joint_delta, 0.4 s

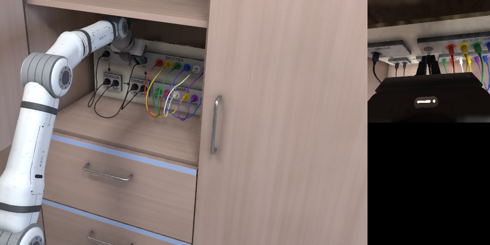R joints -4 24 66 -6 42 8, 794 41 191, 74 -1 -67, -1 -100 0, 11. Torso joints 316. Base. Camera -530 -619 655, 85 31 -43, 36 -93 5

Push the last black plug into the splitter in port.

R500504495500501500489 B500500500
